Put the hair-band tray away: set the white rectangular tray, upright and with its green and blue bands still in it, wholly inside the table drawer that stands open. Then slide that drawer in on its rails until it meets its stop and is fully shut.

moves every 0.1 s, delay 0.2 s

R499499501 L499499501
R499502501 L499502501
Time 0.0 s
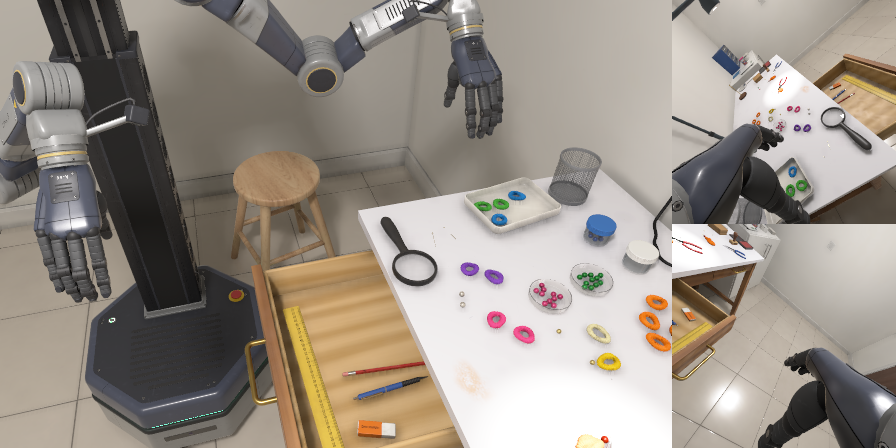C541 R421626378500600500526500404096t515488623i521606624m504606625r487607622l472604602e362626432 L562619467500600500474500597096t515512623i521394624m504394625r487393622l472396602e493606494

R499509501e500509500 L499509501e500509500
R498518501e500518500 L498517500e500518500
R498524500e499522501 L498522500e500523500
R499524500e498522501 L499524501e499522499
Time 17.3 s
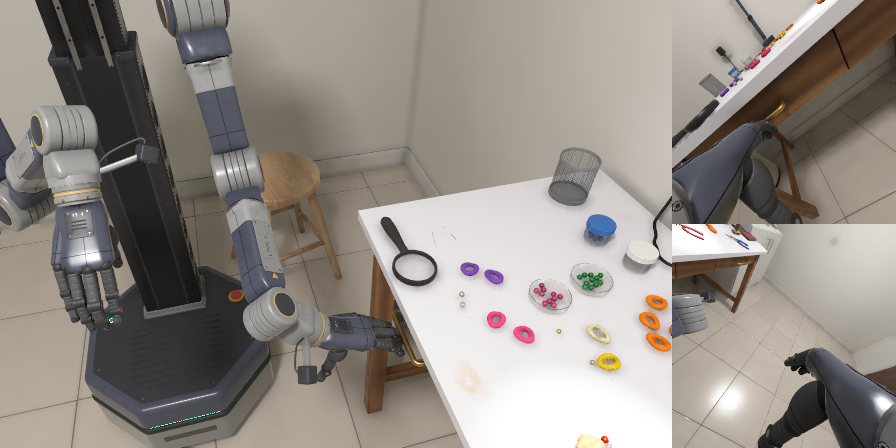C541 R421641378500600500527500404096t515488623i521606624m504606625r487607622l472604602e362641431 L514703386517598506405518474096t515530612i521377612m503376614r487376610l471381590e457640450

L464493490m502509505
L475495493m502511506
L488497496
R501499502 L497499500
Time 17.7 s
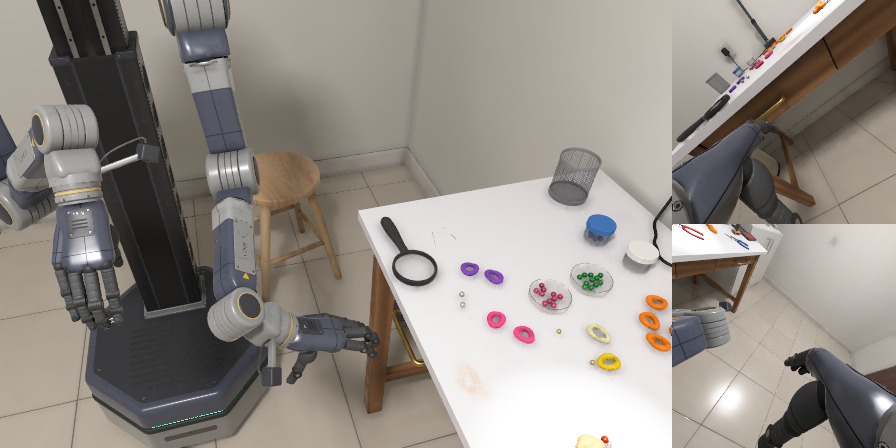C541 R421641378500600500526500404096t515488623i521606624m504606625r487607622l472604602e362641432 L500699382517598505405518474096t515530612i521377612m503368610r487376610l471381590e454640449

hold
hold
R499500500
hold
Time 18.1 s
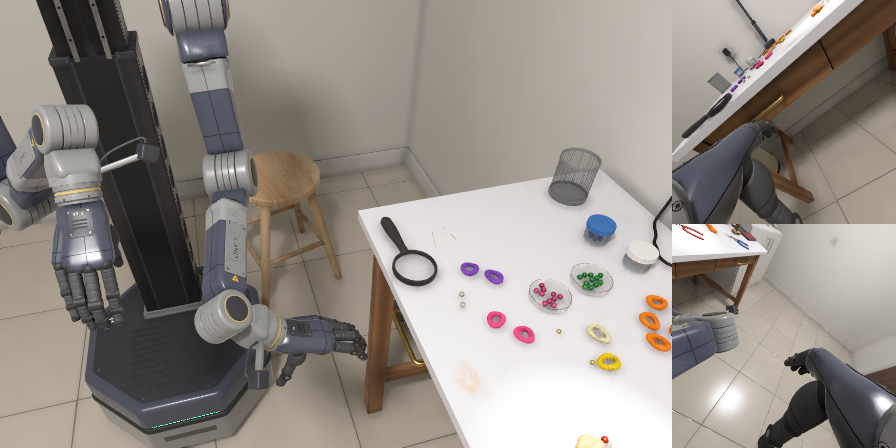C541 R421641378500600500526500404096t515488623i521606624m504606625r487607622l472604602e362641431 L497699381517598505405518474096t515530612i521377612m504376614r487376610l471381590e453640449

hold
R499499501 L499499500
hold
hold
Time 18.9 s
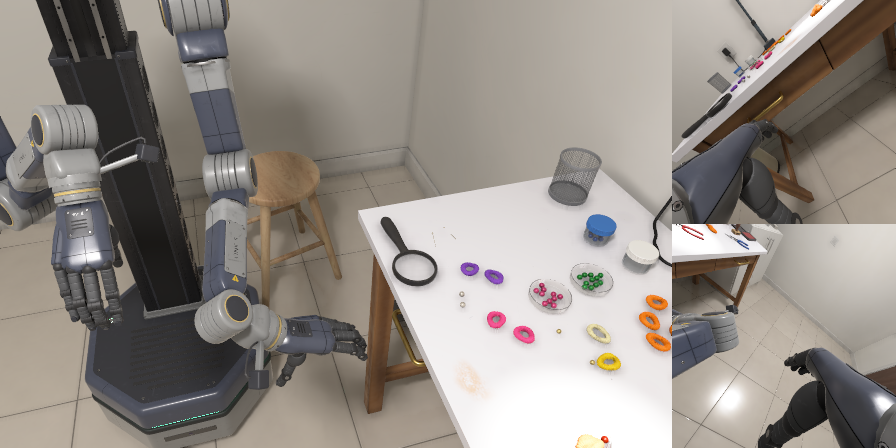C541 R421641378500600500526500404096t515488623i521606624m504606625r487607622l472604602e362641431 L497699381517598505405518474096t515530612i521377612m504376614r487376610l471381590e453640449

hold
hold
hold
hold
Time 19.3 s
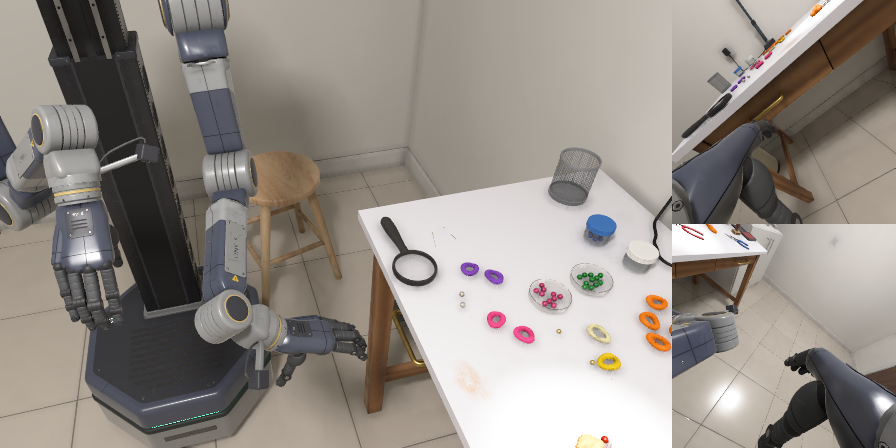C541 R421641378500600500526500404096t515488623i521606624m504606625r487607622l472604602e362641431 L497699381517598505405518474096t515530612i521377612m504376614r487376610l471381590e453640449

done
